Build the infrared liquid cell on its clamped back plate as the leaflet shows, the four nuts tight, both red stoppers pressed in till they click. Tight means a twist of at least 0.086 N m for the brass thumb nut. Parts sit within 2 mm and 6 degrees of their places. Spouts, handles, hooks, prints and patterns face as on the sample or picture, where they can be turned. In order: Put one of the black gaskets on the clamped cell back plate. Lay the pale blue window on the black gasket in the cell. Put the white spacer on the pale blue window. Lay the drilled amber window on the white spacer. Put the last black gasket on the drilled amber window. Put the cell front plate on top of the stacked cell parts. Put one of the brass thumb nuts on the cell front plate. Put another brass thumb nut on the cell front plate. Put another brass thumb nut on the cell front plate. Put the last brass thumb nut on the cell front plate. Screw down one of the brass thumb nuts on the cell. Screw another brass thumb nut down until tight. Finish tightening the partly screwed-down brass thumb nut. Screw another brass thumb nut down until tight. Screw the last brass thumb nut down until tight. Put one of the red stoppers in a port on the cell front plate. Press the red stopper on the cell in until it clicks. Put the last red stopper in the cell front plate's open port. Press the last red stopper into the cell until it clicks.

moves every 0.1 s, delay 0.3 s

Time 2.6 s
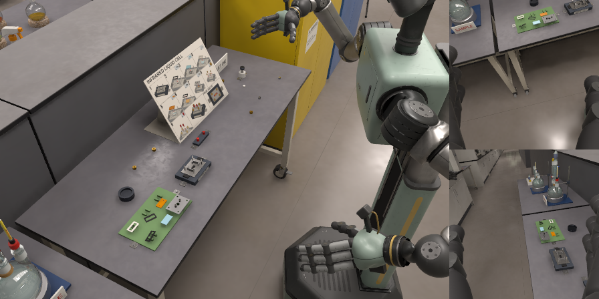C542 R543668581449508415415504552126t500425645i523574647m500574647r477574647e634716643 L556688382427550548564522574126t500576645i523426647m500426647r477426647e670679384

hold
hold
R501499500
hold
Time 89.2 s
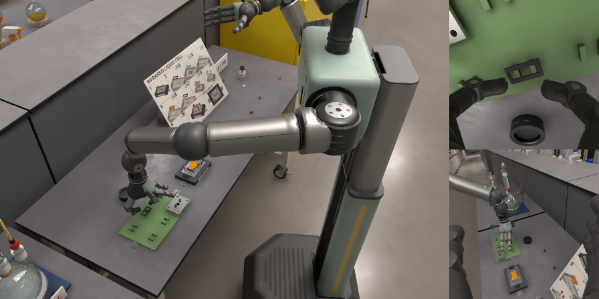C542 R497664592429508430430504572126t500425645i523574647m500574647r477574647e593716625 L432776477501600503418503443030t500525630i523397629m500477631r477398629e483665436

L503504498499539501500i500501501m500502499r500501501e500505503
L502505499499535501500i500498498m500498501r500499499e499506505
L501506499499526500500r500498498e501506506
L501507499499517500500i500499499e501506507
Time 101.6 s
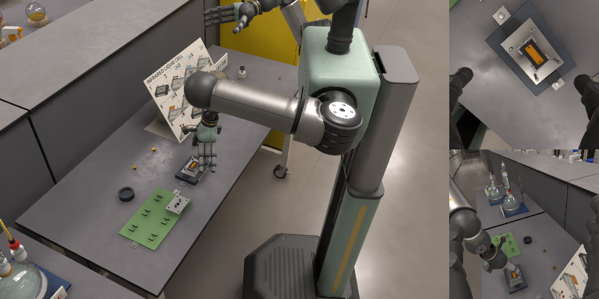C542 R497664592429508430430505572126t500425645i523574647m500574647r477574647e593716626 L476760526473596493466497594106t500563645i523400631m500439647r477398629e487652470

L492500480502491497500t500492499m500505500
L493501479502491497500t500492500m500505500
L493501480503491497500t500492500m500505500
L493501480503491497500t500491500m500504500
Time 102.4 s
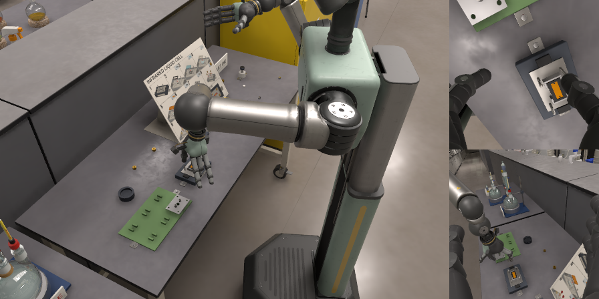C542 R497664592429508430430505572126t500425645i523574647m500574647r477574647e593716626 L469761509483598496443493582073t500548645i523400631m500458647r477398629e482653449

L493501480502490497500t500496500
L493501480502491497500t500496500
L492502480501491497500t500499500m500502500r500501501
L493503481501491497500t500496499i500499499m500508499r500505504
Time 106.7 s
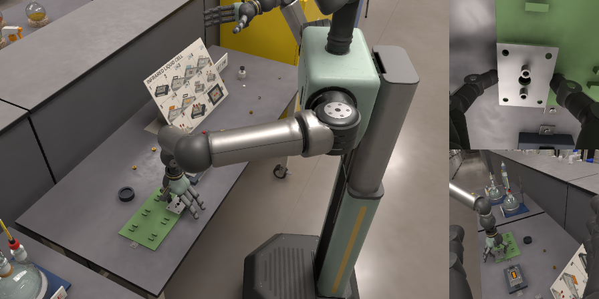C542 R497664592429508430430505572126t500425645i523574647m500574647r477574647e593716625 L459779484500600500411500545051t500536645i523412640m500467646r477412640e484667427

L501496499
L501494499
L501493499
L501493499
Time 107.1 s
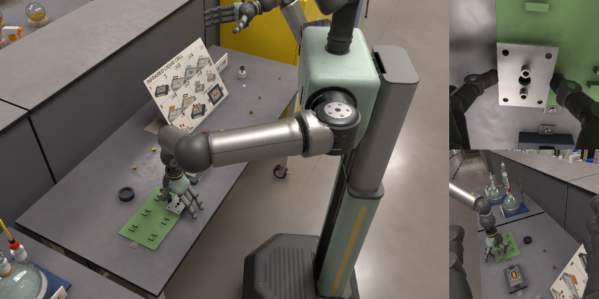C542 R497664592429508430430505572126t500425645i523574647m500574647r477574647e593716625 L459779484500600500411500545051t500536645i523421644m500467646r477421644e484667427

L501493499
L501495499
hold
hold
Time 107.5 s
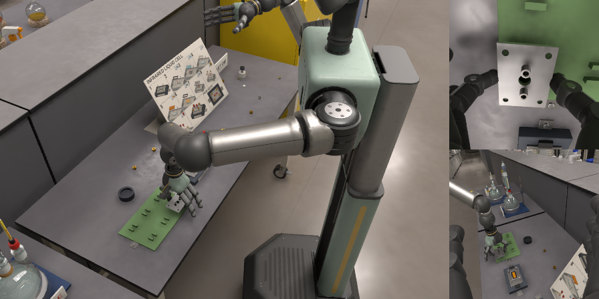C542 R497664592429508430430505572126t500425645i523574647m500574647r477574647e593716625 L459776484500600500411500545051t500536645i523422645m500467646r477422645e484666427

L501493500
L501485502
L503479510
L507477520
L509481533
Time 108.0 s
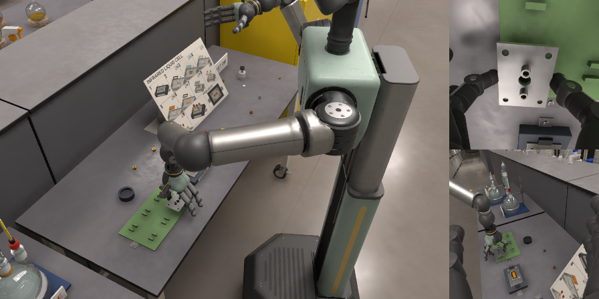C542 R497664592429508430430505572126t500425645i523574647m500574647r477574647e593716625 L459775484500600500411500545051t500536645i523422645m500467646r477422645e484664426

L511487542
L513493547
L513497548
L513499547
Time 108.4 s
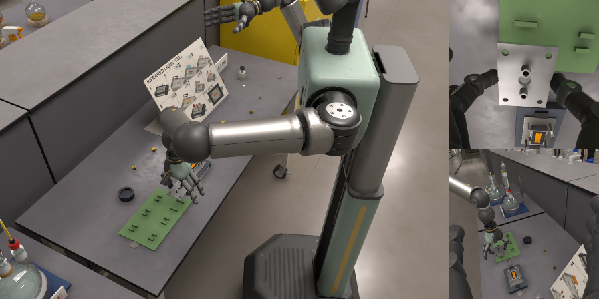C542 R497664592429508430430504572126t500425645i523574647m500574647r477574647e593716625 L461766493500600500411500545051t500536645i523422645m500467646r477422645e483660431

L512500545e505504543
L511502540e506503541
L510505532
L507507521
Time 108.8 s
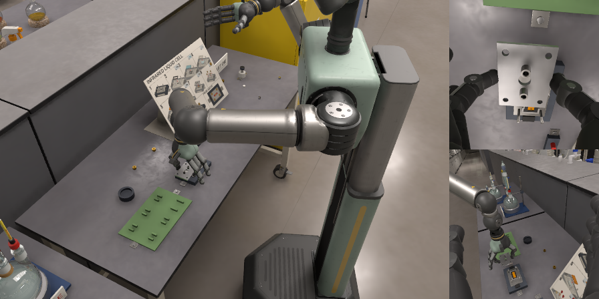C542 R497664592429508430430505572126t500425645i523574647m500574647r477574647e593716625 L466765514500600499411500545051t500536645i523422645m500467646r477422645e482662449

L503508510
L501505503
hold
hold
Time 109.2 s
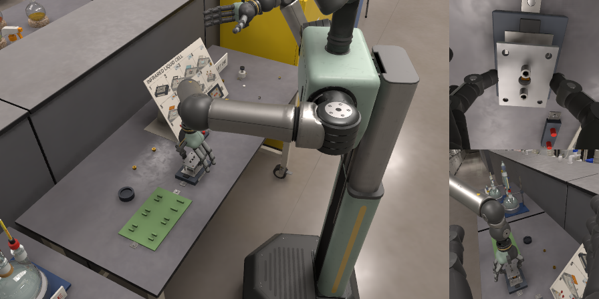C542 R497664592429508430430505572126t500425645i523574647m500574647r477574647e593716626 L470767528500600499411501545051t500536645i523422645m500467646r477422645e485664464

hold
hold
L501501499
L501503499499500499500
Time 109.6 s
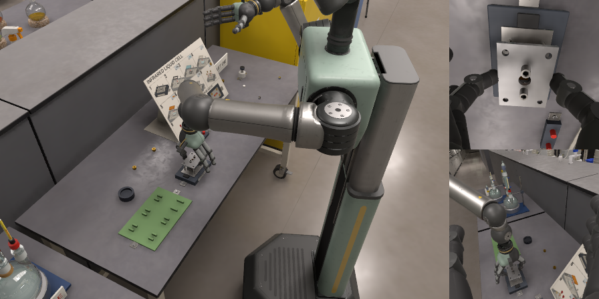C542 R497664592429508430430505572126t500425645i523574647m500574647r477574647e593716626 L470769529500600500411500545051t500536645i523422645m500467646r477422645e485665465

L501504499
L501504499
L501504499
L501504499
L501504499
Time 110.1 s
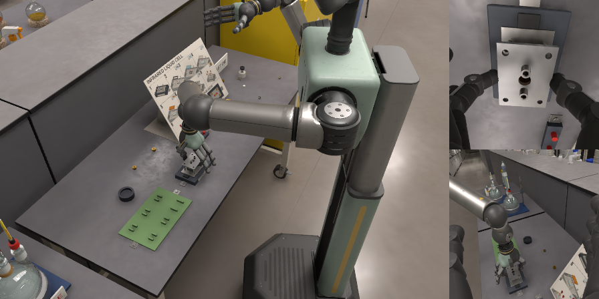C542 R497664592429508430430505572126t500425645i523574647m500574647r477574647e593716626 L470770529501600499411502545051t500536645i523422645m500467646r477422645e485666466

L501504499
L501504499
L501504499
hold
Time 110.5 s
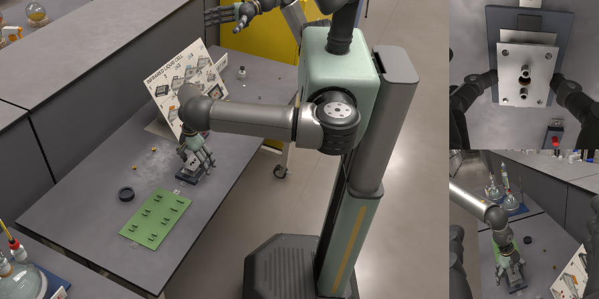C542 R497664592429508430430505572126t500425645i523574647m500574647r477574647e593716626 L470772529501600499411502545051t500536645i523422645m500467646r477422645e486668467

hold
hold
Lt500494499m500509498
Lt500499500m500501500
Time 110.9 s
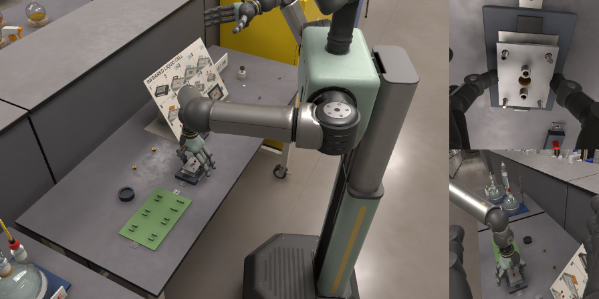C542 R497664592429508430430505572126t500425645i523574647m500574647r477574647e593716626 L470774529501600499411502545051t500536645i523422645m500467646r477422645e486669467

Lt500501500m500499500
hold
Lt500501500m500499500
Lt500502500i500498499r500498499
Lt500505500m500496500
hold
Lt500502500i500494497r500494497
Li500488494r500488494
Li500483490r500482490
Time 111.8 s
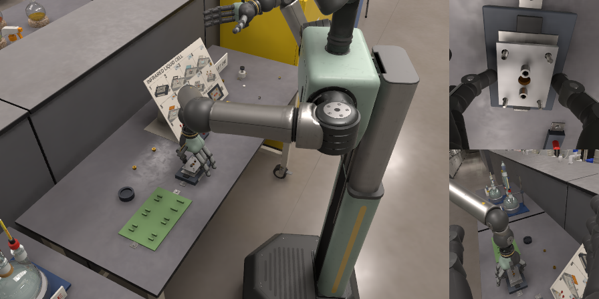C542 R497664592429508430430505572126t500425645i523574647m500574647r477574647e593716626 L470774529501600499411502545058t500539645i523421644m500463647r477421644e486669467

Lr500485490
L501498499i500489492r500489491
Li500492494r500495496
L501494499500499500500t500497500i500494495m500504500r500494495
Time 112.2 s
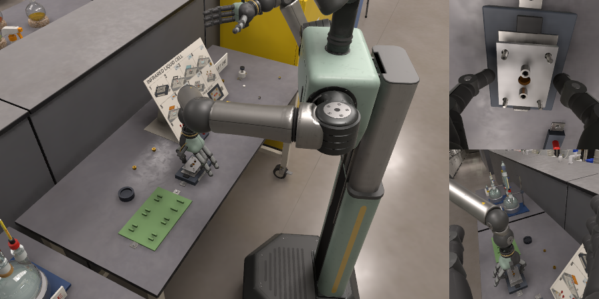C542 R497664592429508430430505572126t500425645i523574647m500574647r477574647e593716626 L470774529501600499411502545062t500541645i523406636m500461647r477404635e486669467

L501488499500497500500t500493500m500507500
L499484500502490501500t500490500m500510500
L497482501503478502500t500488500i500499499m500511500
L494482503505468502500t500488500m500512500
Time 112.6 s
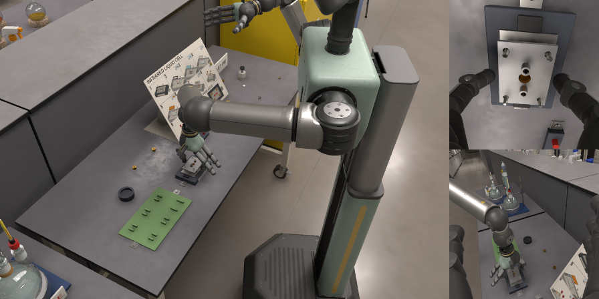C542 R497664592429508430430505572126t500425645i523574647m500574647r477574647e593716626 L470772529501600499410502544059t500540645i523399630m500463647r477400632e486668467

L489484506506462501500t500488500m500511500
L485487508507459500500t500497499i500500501m500505499
L484491511507458500500t500499500i500499500m500501500
L483494512508458499500t500498500m500502500
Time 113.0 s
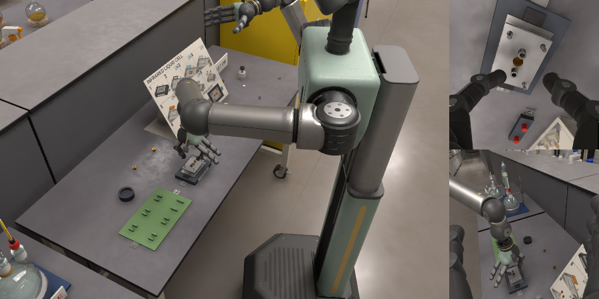C542 R497664592429508430430505572126t500425645i523574647m500574647r477574647e593716626 L468765531498600504400497509035t500528645i523398629m500475647r477398629e484667462

L483497511509458498500t500498500m500502500
L483498510509459497500t500494498i500502502m500509497r500502501e502511497
L484499510509459496500t500498500i500500499m500501500r500500499e502510501
L484499511510459496500t500498500i500501500m500502500r500499499
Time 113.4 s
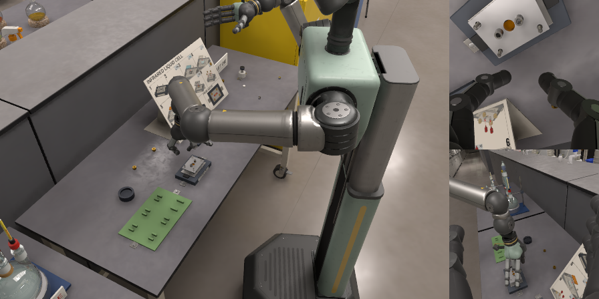C542 R497664592429508430430505572126t500425645i523574647m500574647r477574647e593716626 L460762536493599513415501448027t500524645i523397629m500479647r477398629e484671459

L484500511511459495500t500496499i500502502m500506498r500502502
L484499510511460494500t500499501i500498498m500498501r500499499
L484499510512460493500i500497497
L484500510512461492500t500501501i500496496
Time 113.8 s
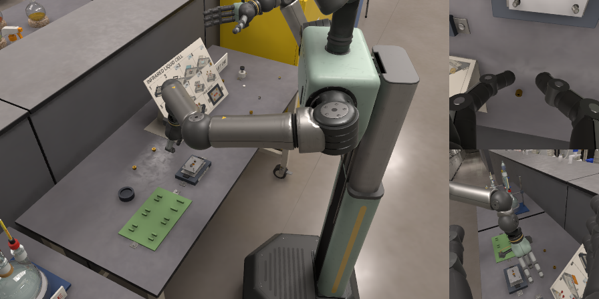C542 R497664592429508430430505572126t500425645i523574647m500574647r477574647e593716625 L452761542488597522461516409021t500521644i523401632m500483646r477398629e485676458

L484500510513461491500
L484500511513461490500i500497498
L484500511514461489500
L485500511514462488500i500496496
